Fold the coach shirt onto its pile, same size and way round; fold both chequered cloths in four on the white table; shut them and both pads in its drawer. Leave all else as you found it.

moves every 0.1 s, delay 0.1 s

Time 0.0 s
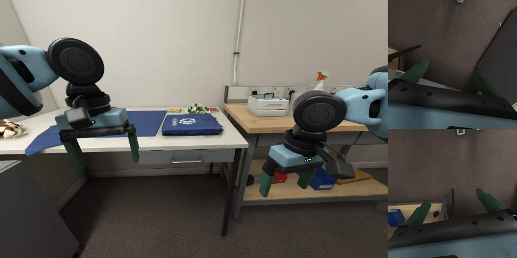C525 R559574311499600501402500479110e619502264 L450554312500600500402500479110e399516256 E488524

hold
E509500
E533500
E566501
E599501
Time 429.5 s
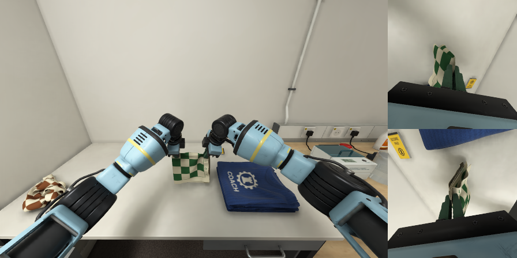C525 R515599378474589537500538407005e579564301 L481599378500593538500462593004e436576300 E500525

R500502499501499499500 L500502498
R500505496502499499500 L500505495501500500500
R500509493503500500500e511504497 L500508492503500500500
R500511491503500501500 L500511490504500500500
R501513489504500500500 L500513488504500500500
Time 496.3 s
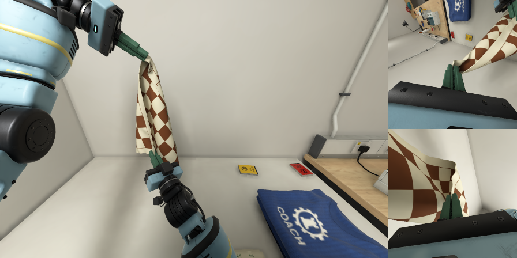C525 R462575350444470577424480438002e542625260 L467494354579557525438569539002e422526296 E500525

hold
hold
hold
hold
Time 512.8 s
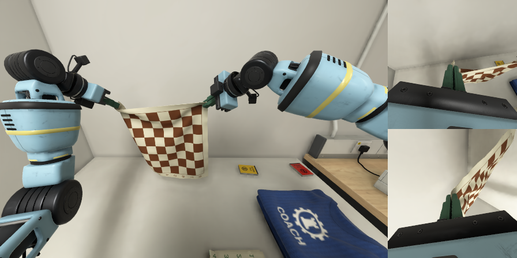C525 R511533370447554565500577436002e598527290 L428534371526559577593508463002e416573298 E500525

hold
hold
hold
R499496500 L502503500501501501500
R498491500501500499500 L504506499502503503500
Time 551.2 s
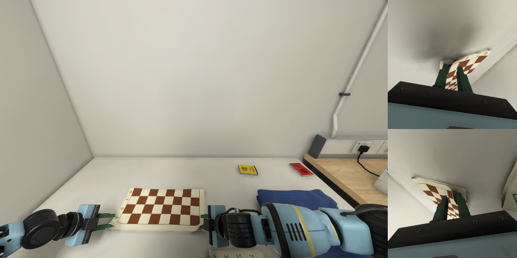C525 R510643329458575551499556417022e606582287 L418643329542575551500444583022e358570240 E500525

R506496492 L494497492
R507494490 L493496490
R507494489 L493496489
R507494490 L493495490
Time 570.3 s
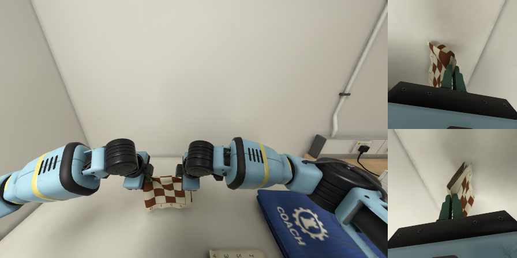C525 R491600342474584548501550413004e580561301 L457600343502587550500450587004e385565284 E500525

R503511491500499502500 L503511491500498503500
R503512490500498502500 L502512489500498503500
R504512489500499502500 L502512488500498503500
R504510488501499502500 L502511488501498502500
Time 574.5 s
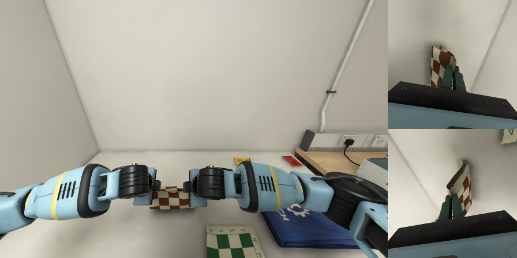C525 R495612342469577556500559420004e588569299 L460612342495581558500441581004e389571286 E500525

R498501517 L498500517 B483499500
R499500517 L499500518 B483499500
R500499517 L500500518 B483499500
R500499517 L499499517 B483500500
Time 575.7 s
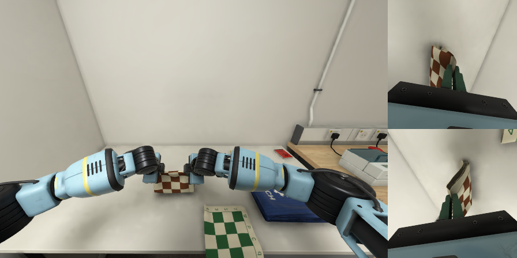C525 R494612364469577556500559419004e581568300 L459612364495581558500442581004e397570290 E500525

R500499513 L500499513 B487499500
R500500512 L500500512e505496504 B488499500
R500500511 L499500512 B489500500
R499500510 L499500510 B490500499
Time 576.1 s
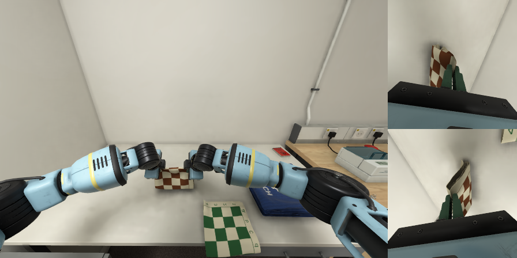C525 R494612369469577556500559419004e578568301 L459612369494581558500442581004e398569292 E500525

R498499509e494495501 L499499509 B491500499
R499500508 L500500508 B492500500
R501500508 L500500507 B493500500
R500501506 L500501505 B494499500
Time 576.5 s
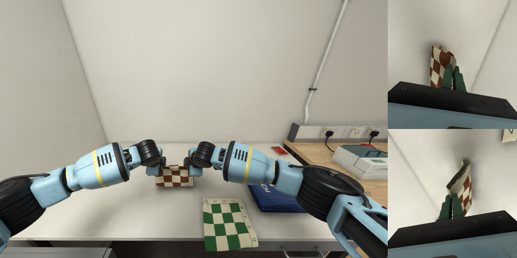C525 R494612373469577557500560420004e576567302 L459612373495581558500442581004e400569293 E500525

R500499505 L500500505 B495500500
R500499503 L500499504 B497500500
R500500502 B498500500
hold
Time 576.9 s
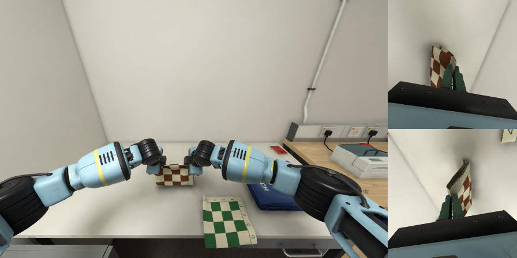C525 R494612375469576557500560420004e575567302 L459612375495581558500442581004e401569293 E500525

hold
R500500500 L500500500
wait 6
R500501497 L500500497
R500501494501500500500 L500501494501500500500
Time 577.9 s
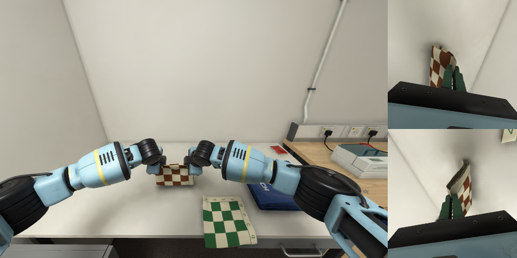C525 R494612374469576557500560420004e575567301 L459612374495581558500442581004e401569293 E500525

R500502491502500500500 L500502490502500500500
R500503488502500500500 L500503487502500500500
R500504484503500500500 L500504485503500500500
R500504482503500500500 L500505482503500500500
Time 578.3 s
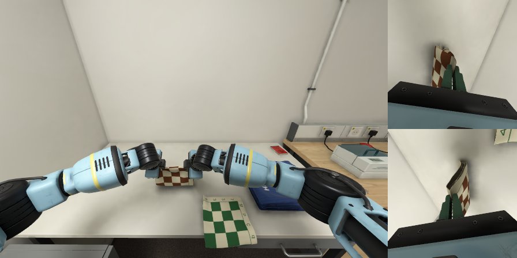C525 R494613370469575558500561421004e577568301 L459613370495579561500439579004e399570292 E500525

R500505481503499500500 L500505481503499500500
R500504481503499500500 L500504481503499500500
R500505481503500500500 L500505481503500500500
R500505481503500500500 L500505481503500500500
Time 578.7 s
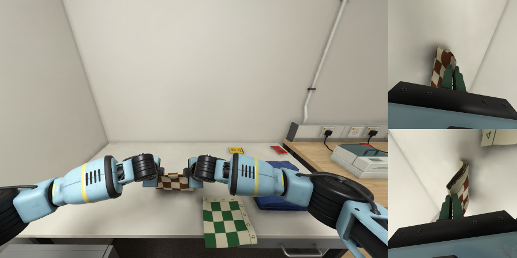C525 R494615362469572562500565424004e582570300 L459615362494576564499436576004e394572289 E500525

R500505482503500500500 L500505481503500500500
R500504482503500500500 L500505481504500500500
R500505482503500500500 L500505481504500500500
R500506481503500500500e505505497 L500505482503500500500
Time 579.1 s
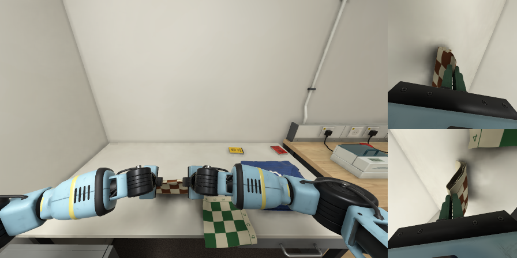C525 R494617354469570565500568427004e584573298 L459617354494573568500432573004e391575286 E500525

R500507482504500500500e504506497 L500508483503500500500
R500509483504500500500e504508497 L500510483504500500500
R500511484504500500500 L500511483504500500500
R500510484504500500500 L500510484504500500500e496506495
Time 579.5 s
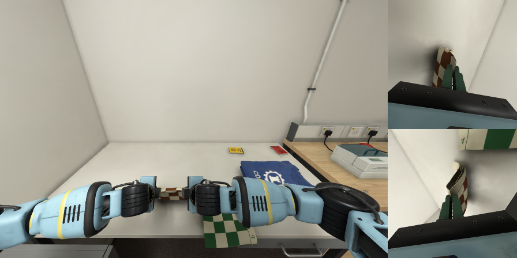C525 R494621345469566569500572431004e587578297 L459621345494569572500427569004e388579282 E500525

R500510484504500500500 L500510484504500500500e497505495
R500510484504500500500 L500510484504500500500
R500509486504500500500 L500509485503500500500
R500508488503500500500 L501508488503500500500
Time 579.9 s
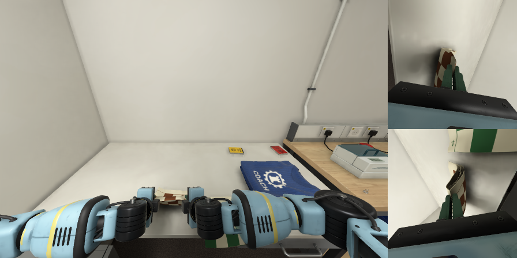C525 R494625340469562572500576435004e587581296 L459625339495565576500424565004e386581280 E500525

R500506491502500500500 L501506491
R500504494502500500500 L500504494502500500500
R500502497 L500502497
hold
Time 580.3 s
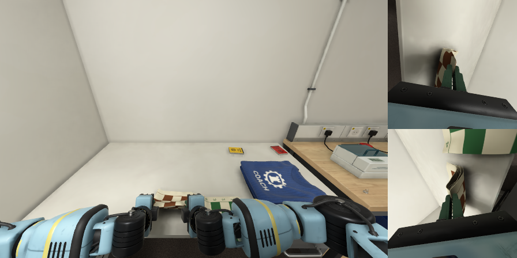C525 R494627336469560574500578437004e587584294 L459627336494563578500422563004e386584278 E500525

L500500500
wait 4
R500500501
hold
hold
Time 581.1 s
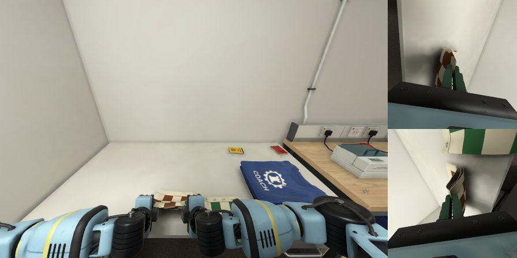C525 R494627336469560574500578437004e587585294 L459627336494563578500422563004e386584278 E500525

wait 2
R500502498 L500502498
R500504495501500500500 L500504496501500500500
R500506492502500500500 L500507493502500500500
R500508490503500500500 L501508490503500500500
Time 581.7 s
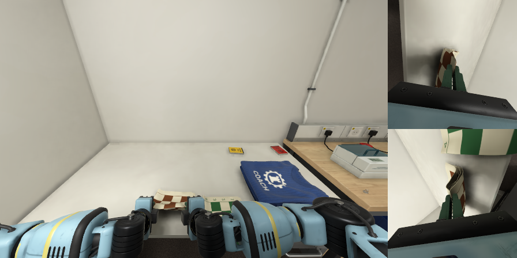C525 R494629334469559575500579438004e587586293 L459629334494562579500421562004e386585277 E500525

R500511488504500501500 L500510488503500500500
R500512486504500501500 L500512487504500500500
R500513485504500500500 L500514486504500500500
R500513486504500500500 L500513485504500500500
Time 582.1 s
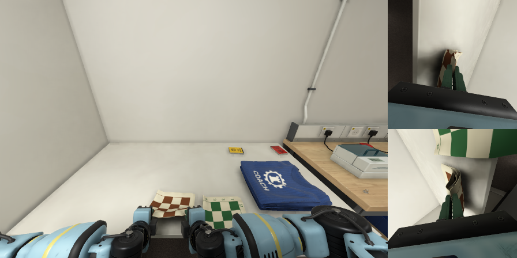C525 R494633330469555577500581442004e587590292 L459633329494558581500419558004e385588276 E500525

R499513486504500500500 L500514485503500499500
R500513486503500500500 L500514486503501499500e500508495
R500514486503500500500e496510495 L500514487503501500500e500507495
R500514487504501500500 L500514487503501500500
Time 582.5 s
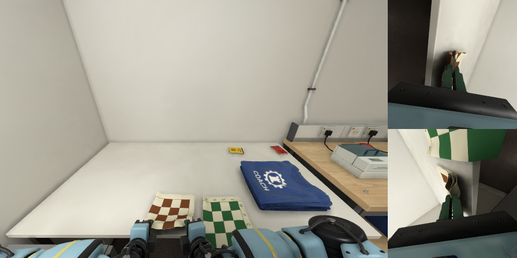C525 R494639323469552580500584446004e586596289 L459639323496554584499416554004e385593272 E500525

R500512489 L500512488503501499500
R500512490502501499500 L500511490503501499500
R500507493 L500507493
R500505495502500500500 L500506495501501500500
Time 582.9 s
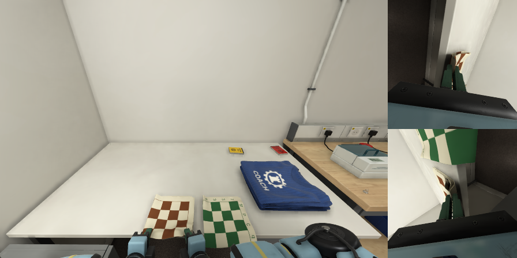C525 R494644319470548582500586449004e585600287 L459644319497550586499414550004e385596270 E500525

R500503497 L500504497
hold
hold
hold
R500500501500500500510
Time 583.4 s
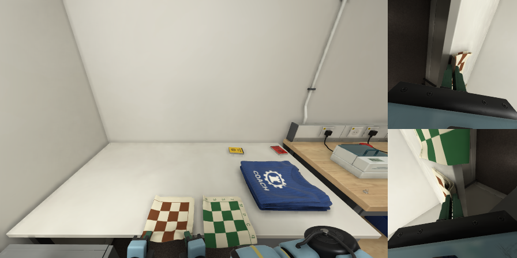C525 R494645318470547583500587450004e584602286 L459645318498550586500414550004e385597269 E500525

R500500500500500500503
L500499500500500500510
L500500500500500500508
R500500500500500500507 L500500500
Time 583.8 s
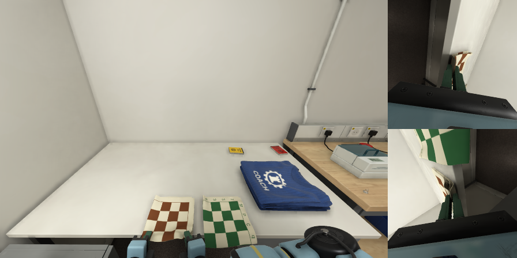C525 R494645318470547583500587450005e584602286 L459645318498550586500414550009e385597269 E500525

hold
hold
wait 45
R500500500500500500511 L500500500500500500511
hold
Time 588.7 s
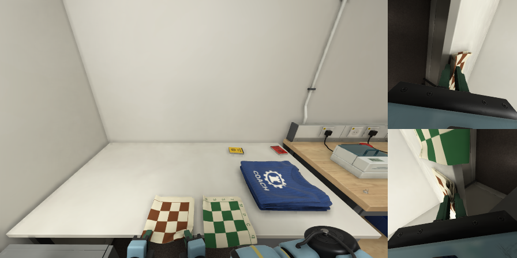C525 R494645318470547583500587450012e584602286 L459645318498550586500414550012e385597269 E500525

hold
hold
R500500500500500500511 L500500500500500500511
hold
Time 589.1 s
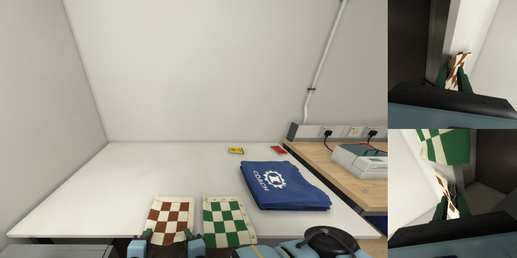C525 R494645318470547583500587450030e584602286 L459645318498550586500414550030e385597269 E500525

hold
hold
R501499498 L500498497
R503496493 L500495492
R505493488 L500493488
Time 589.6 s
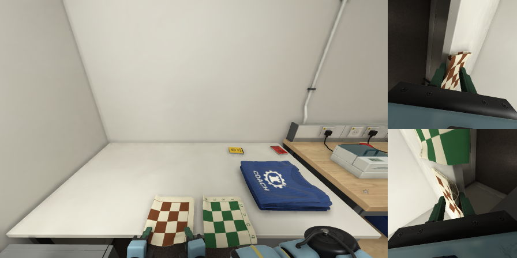C525 R494645317470547583500587450034e584602286 L459645317498550586500414550034e385597268 E500525

R505492486 L501492486
R505493487 L501492486
R505493487e502499500 L500492486
R505493488 L500493488
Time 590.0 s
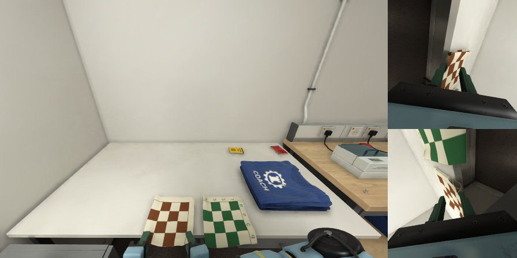C525 R496641311470548583500587450034e586602285 L459641311498550586500414550034e384598267 E500525

R504494490 L500494489e501500501
R503496492 L501495491
R502496494 L501496494
R501497496 L500498496
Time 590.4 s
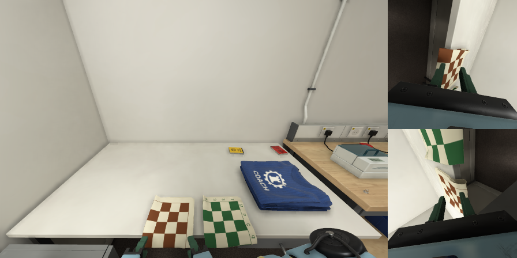C525 R498639307470547583500587450034e587602285 L459639307498550586500414550034e384598267 E500525

hold
L500500500
R500501500
hold
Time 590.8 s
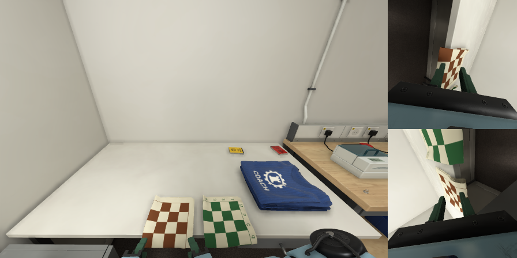C525 R498638306470547583500587450034e587602284 L459638306498550586500414550034e384598267 E500525

R502498501 L500498501
R504494503 L499495502
R506490505 L498491503
R509486507 L498487503
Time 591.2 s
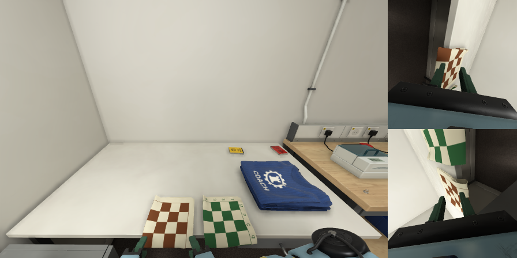C525 R499637307470548583500587450034e588602284 L459637306498550586500414550034e384598267 E500525

R513481510 L498484504
R515477512e517479505 L497480506
R519480511499503502505 L497483506
R524487508496509506500 L498490504
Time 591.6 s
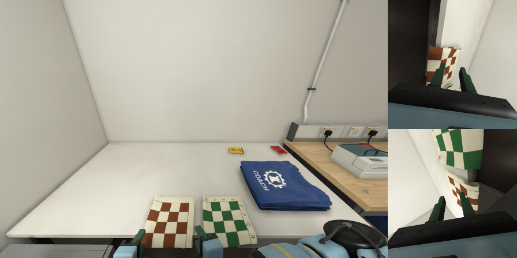C525 R505628312470547583499587450035e594596286 L458629308498550586500413550034e382595268 E500525

R528495504494512508503 L499496503
R529495503494514509500 L499497502
R529495503495514510504e518500489 L499497502
R529496503494514510500e519498489 L499497502
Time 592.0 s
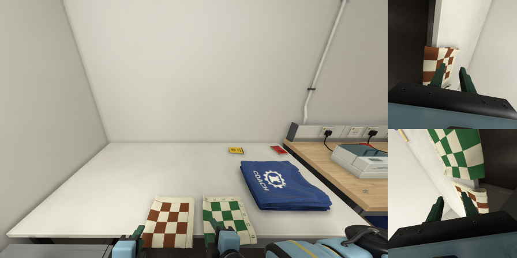C525 R517625314479551583480581445046e603594282 L457627310498550586500414550034e381593268 E500525

R528496503494514509504e518498488 L499497503
R529495502494514510500e518497487 L500497503
R529496502495514510504e519496487 L499498502
R529497502495514509500 L499498502
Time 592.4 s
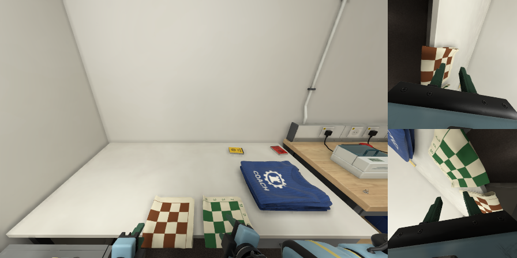C525 R529623314488556582457571445054e611593277 L457626310498550586500414550034e381592268 E500525

R528496503494514509504 L499496503
R528496503494514510500 L499497503
R528496502494514510503 L499497502
R529497502494514509500 L500498502
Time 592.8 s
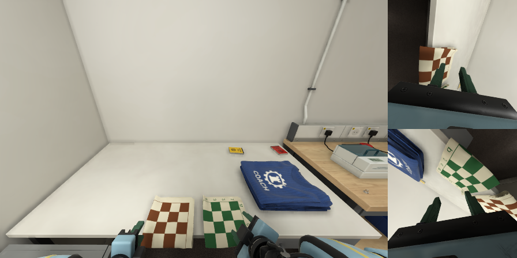C525 R541621315497562579436559451061e619591271 L457625311498550586500414550034e381591269 E500525

R528497503494514509504 L500498502
R528497503494514509500e517486486 L499497503
R528497503494514509504e517484486 L499497503
R528496502494514510500e517485484 L499497502
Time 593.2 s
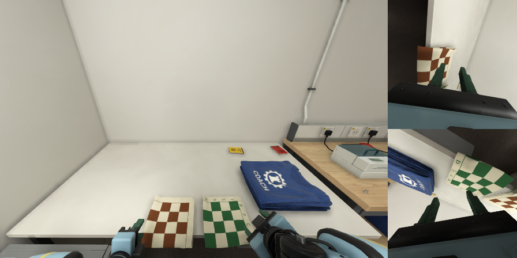C525 R554620317504568573420545461069e626587265 L456624313498550586500414550034e380590269 E500525

R528496500494513510504e517486483 L500498502
R528495500495513509500e516485483 L500497502
R527495501495514509504e514484483 L500497502
R527496502494514510500 L499497503
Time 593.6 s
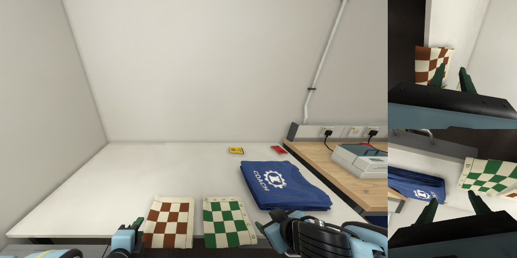C525 R567618317508576565407528478077e635578256 L456622314498550586500414550034e380589269 E500525

R527497501494514510503 L499498503
R528497501494514509500 L499498502
R528496502494514509504 L499497502
R528497502494514509500 L499497502
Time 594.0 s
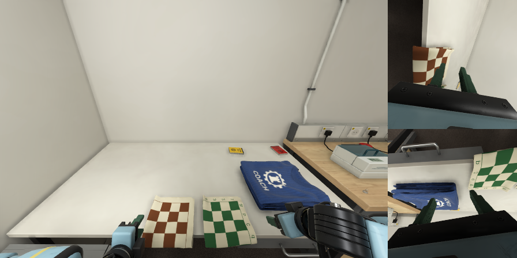C525 R579616318509582556401513496084e640572248 L456621315498550586500414550034e379588269 E500525

R527497501494514510504 L499497503
R527496501494513510500 L499497503
R527496501494513509504 L499497502
R526496501494514509500 L499497502
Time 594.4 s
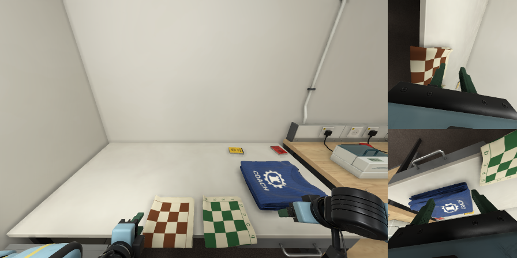C525 R591615318507588547401499516092e644566241 L455620316498550586500414550034e379587270 E500525

R526495502494514510504 L500497503
R526495502494514510500 L500498503
R525496501495513509500 L500498502
R521497501495511507500 L499498502
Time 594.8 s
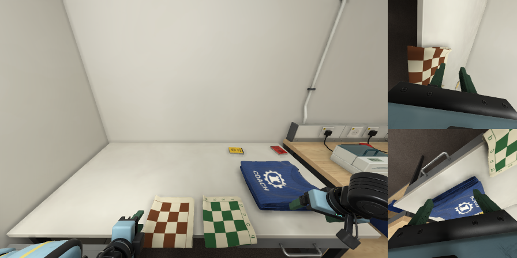C525 R601613319503592539407489534096e645562237 L455619317498550586500414550034e379587270 E500525

R517497501496509506504 L499498501e499496503
R512498501497506504500 L499499501
R508499500498504503500 L500499501
hold
